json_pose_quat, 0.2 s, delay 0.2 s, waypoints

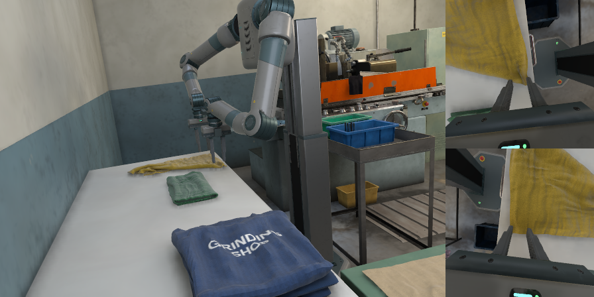R 330 -276 863, 0 10 -99, 100 0 0, 38. L 309 -17 863, 0 -10 -99, -100 0 0, 38. Base. Camera 612 1535 1287, -20 -95 -23, -97 23 -11
{"right": {"position": [0.330, -0.276, 0.863], "rotation": [0.035, -0.706, -0.707, -0.039], "gripper": 0.038}, "left": {"position": [0.309, -0.017, 0.863], "rotation": [0.035, 0.705, -0.708, 0.038], "gripper": 0.038}, "base": [0.000, 0.000, 0.000]}

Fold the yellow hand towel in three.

{"right": {"position": [0.331, -0.276, 0.862], "rotation": [0.038, -0.709, -0.703, -0.037]}, "left": {"position": [0.309, -0.017, 0.861], "rotation": [0.037, 0.705, -0.708, 0.036]}}
